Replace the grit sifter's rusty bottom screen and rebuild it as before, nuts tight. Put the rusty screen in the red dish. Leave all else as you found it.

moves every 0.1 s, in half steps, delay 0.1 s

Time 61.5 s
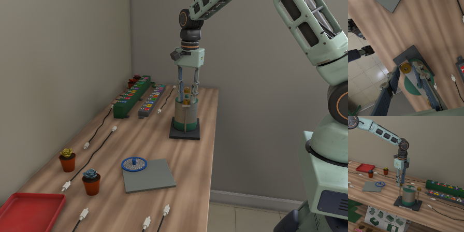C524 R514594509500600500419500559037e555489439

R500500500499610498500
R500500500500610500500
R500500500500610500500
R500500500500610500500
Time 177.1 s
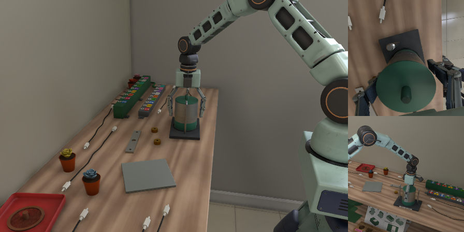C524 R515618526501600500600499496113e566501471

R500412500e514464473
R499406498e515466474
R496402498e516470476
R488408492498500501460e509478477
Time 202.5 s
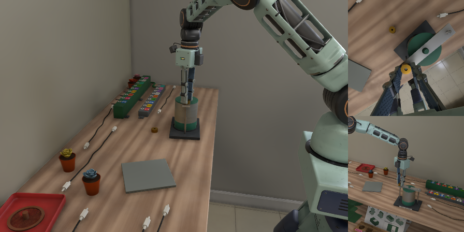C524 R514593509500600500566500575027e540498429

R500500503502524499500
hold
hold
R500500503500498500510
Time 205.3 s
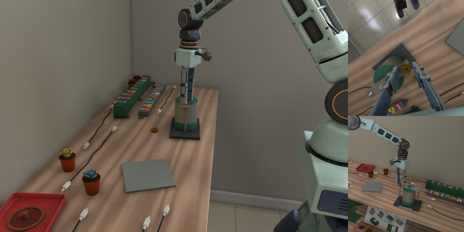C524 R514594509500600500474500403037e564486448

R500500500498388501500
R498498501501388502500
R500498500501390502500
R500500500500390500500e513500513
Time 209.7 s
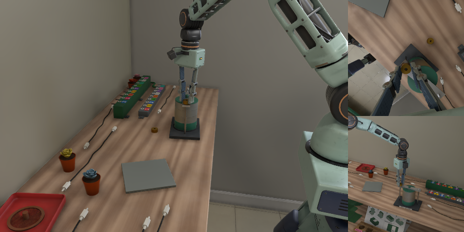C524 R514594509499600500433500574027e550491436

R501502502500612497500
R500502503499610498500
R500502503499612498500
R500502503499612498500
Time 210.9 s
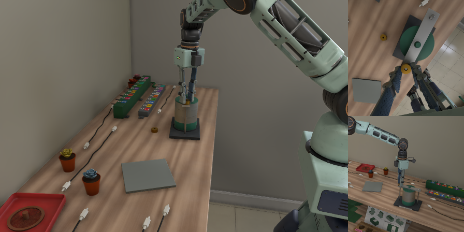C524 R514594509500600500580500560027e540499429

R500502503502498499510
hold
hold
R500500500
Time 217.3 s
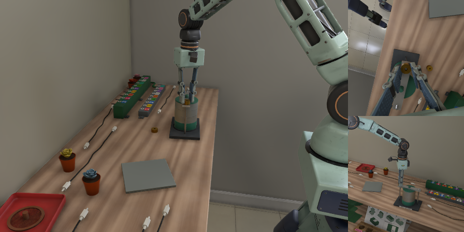C524 R514594509500600500402500479027e557488441

R500502500500612497500
R500502500500612497500
R500502500500612497500
R500502500500612500500
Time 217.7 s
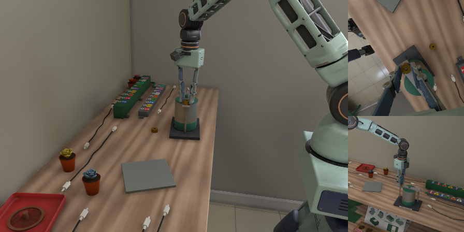C524 R514594509500600500419500558027e552490437

R500502500499612498500
R498502501500612497500e466522479
R498502501500610497500
R500502503502610499500
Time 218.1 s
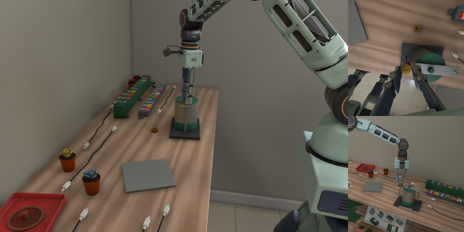C524 R514594509500600500490500599027e546494433

R500502503500610500500
R500502503500610500500
R500502503502604499500
R500502503502566499500
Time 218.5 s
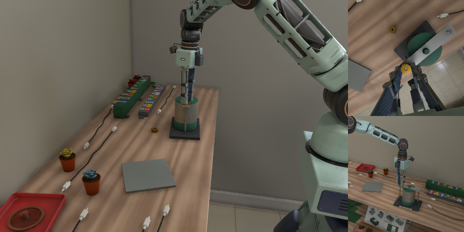C524 R514594509500600500566500575027e541498429

hold
R500502503500504500500
hold
R500502503500498500519
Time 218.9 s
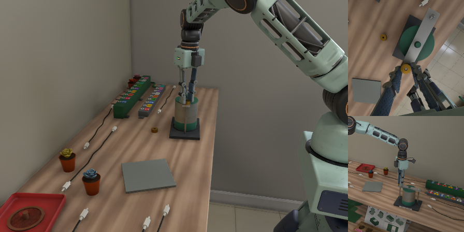C524 R514594509500600500580500560027e540499429

hold
hold
hold
hold
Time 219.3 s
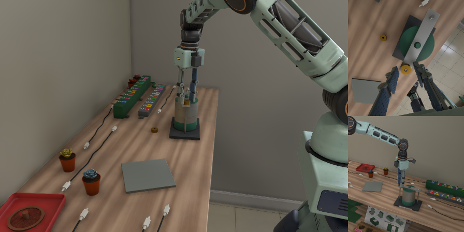C524 R514594509500600500579500561046e540499429

hold
R494476502500488500500
R484454506500476500500
R462456514500468500500e497506513
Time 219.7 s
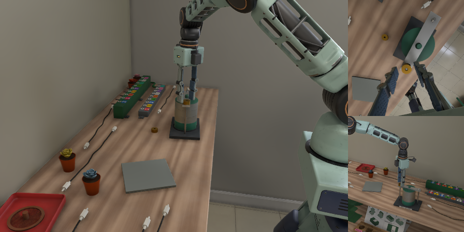C524 R512589510500600500574500568046e541497430

R441476520500464500500
R428500523500464500500
R425516526500464500500
R436542523500464500500
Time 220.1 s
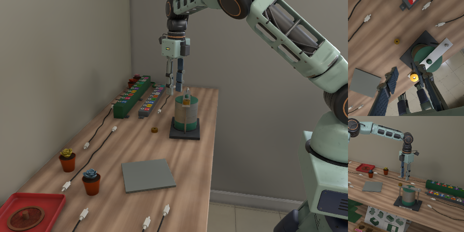C524 R498587514501600500553500585046e537505437

R447564518501464502500
R459578513500464503500
R466582510500464503500
R471586512501464502500
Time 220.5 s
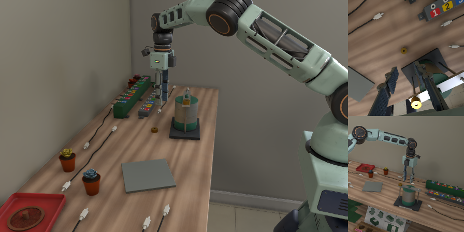C524 R488603518501600500527500596046e533516445

R472584510501466502500
R478576508501468502500
R484564506500474503500
R491536502500486503500
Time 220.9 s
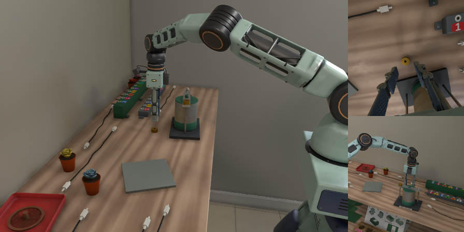C524 R483620519501600500504500600046e530526450

hold
hold
hold
R500518500
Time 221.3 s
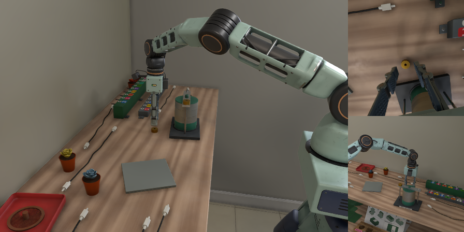C524 R483621519500600500502500600046e530527450

R500536497
R500542497
R500538497
R500522500
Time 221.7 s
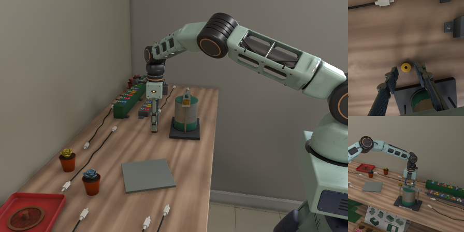C524 R483629519500600500502500600046e529530450

R500508500
hold
R500500500500498500472
hold
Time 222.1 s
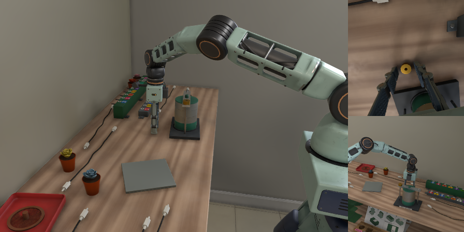C524 R483630519500600500502500600046e529531450

hold
hold
hold
hold
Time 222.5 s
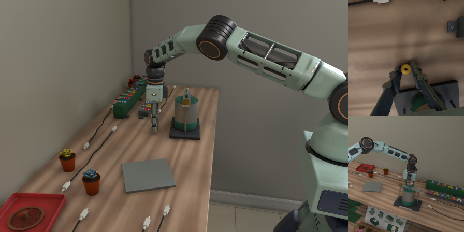C524 R483630519500600500501500600027e529531450

hold
hold
R504470502500490500500
R507440505500478500500e508470494
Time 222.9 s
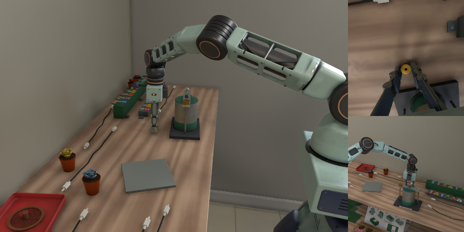C524 R483628519500600500499500600027e529529450

R513420510500470500500
R519416513500466500500
R523414518500464500500
R527414519500464500500
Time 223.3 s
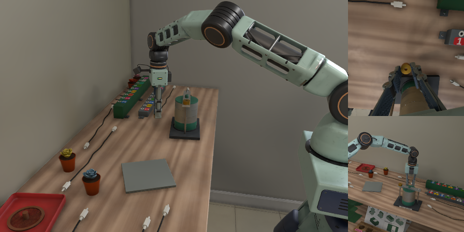C524 R487610522499600500474500597027e534520450

R528416521500464500500
R529418522500464500500
R537428529499464498500
R545440535499466498500
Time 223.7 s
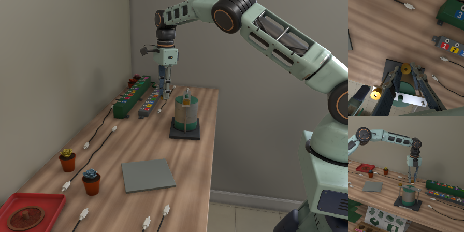C524 R493593527500600500449500586027e540512453

R557454543500466500500
R565468547500464500500
R569484552500464500500
R568498550500466500500
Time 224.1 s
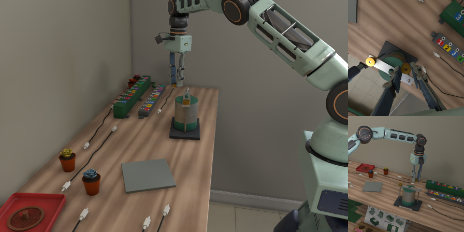C524 R507585537500600500428500569027e547508459

R555518540500468500500
R536528527502464499500
R516522513502438499500
R504506502501410502500
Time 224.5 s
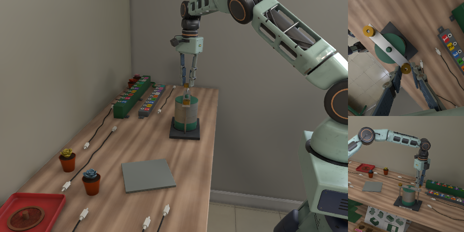C524 R515589543501600500409501541027e551508464

R500498500501398502500e512494505
R500498500500394500500
R499500498500394500500
R500500500498394501500
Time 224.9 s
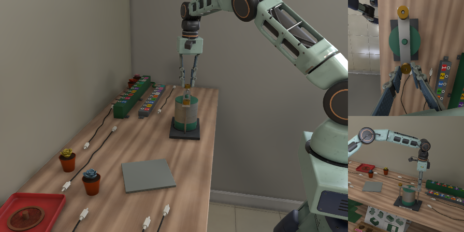C524 R516589543500600500407501464027e554506465

R500500500498394501500
R500500500501394502500
R500498500501394502500
R502498499500392500500
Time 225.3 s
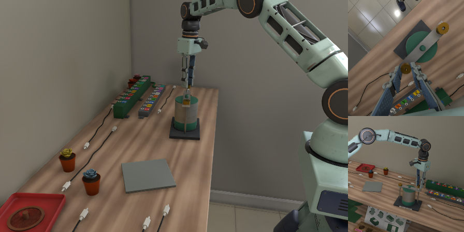C524 R516589543500600500460500408027e558505468

R501500502500394500500
R500500500500392500500e511496507
R499500498500394503500
R499500498500402503500
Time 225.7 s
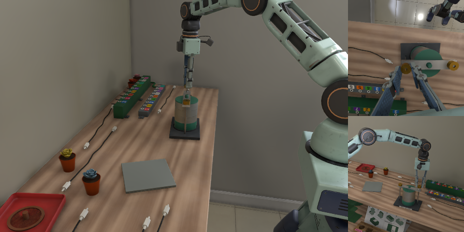C524 R515589543500600500539500408027e561504470

R501500502500440500500
R500498500500478500500
hold
R500500500500500500500
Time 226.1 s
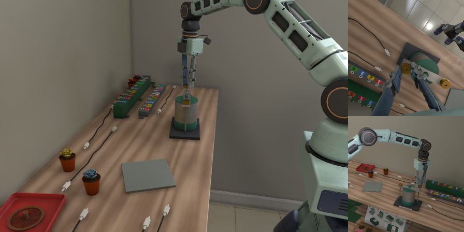C524 R516589543500600500562500422027e563504471

hold
R500508500
R500514500
R500518500
R500518500
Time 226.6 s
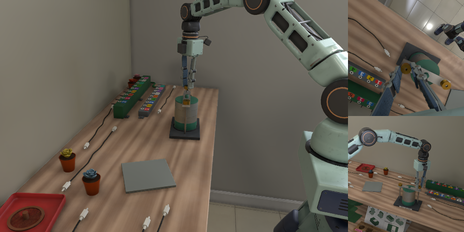C524 R516591543500600500562500422027e562505471

hold
hold
R500502500
hold
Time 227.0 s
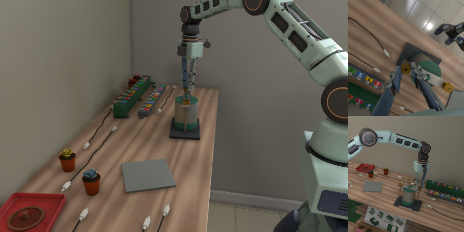C524 R516593543500600500562500422027e562505471

R500502500500524500500
R500502500500568500500
R500502500500600500500
R500502500500610497500
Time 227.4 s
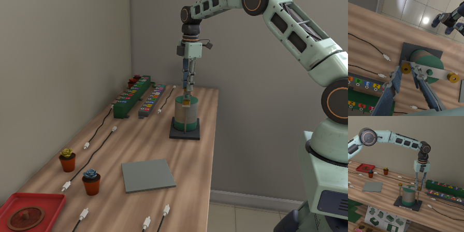C524 R516593543499600500523500403027e560505470

R500502500499612498500
R500500500499612498500
R500498500499612498500
R500498500499610498500
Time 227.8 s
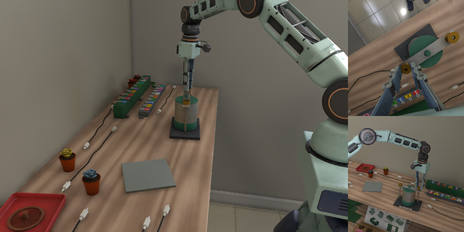C524 R516593543500600500443500418027e557506468

R500496500500612500500e477508485
R500494500500610500500
R500494500499586498500
R500494500500542500500
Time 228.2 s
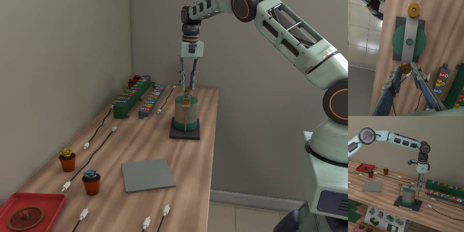C524 R516593543500600500402500480027e552508465

hold
hold
R500494500500544500500
R500494500502588499500
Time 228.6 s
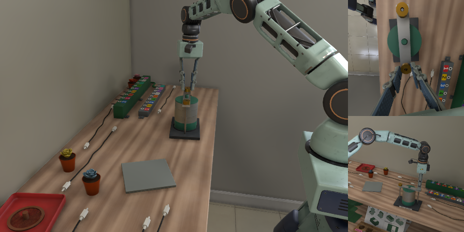C524 R516593543500600500400500498027e552508465

R500496500500604497500
R500496500499606498500
R500496500499604498500
R500496500500606497500
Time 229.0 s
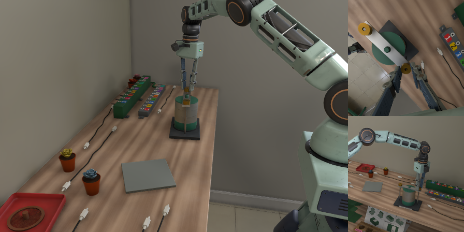C524 R516593543500600499428500569027e549510463

R500498500500606497500
R500498500500606497500
R500498500500606497500
R498498501500606500500e479516491
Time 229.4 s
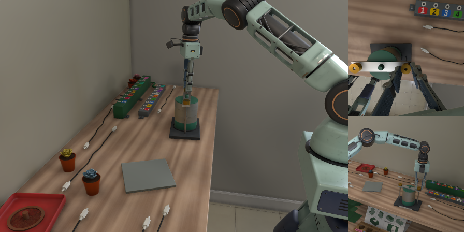C524 R516593543500600500499500600027e546512461

R498498501500606500500
R498500501499606498500
R498500501499608498500
R500500503502600499500
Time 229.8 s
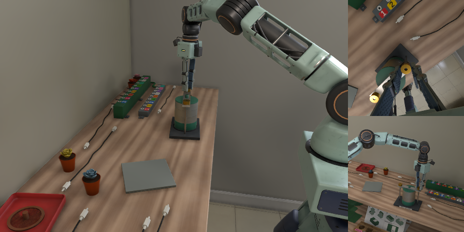C524 R516593543500600500571500571027e542516460

R500500503502564499500
hold
hold
hold
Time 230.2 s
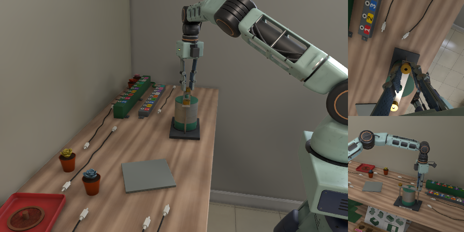C524 R516593543500600500588500548027e541517460

R500500503500500500510
hold
hold
hold
R500502497500474500500
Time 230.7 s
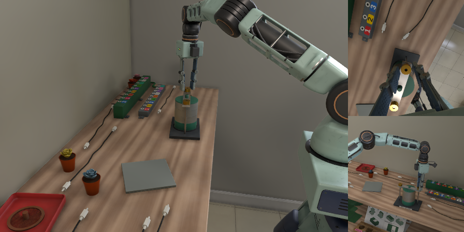C524 R515593544500600500588500548037e541517460

R500502497501430502500
R502500499501398502500
R501500502500388500500
R501500502500390500500e509494505
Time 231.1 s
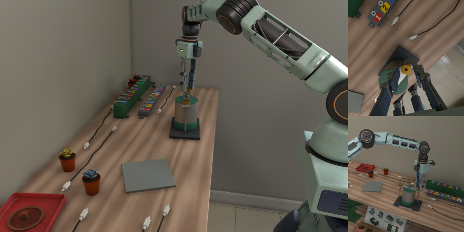C524 R516593543500600500550500587037e544514461

R500500500501388502500
R499500498501388502500
R500500500500390500500
R500500500500390500500
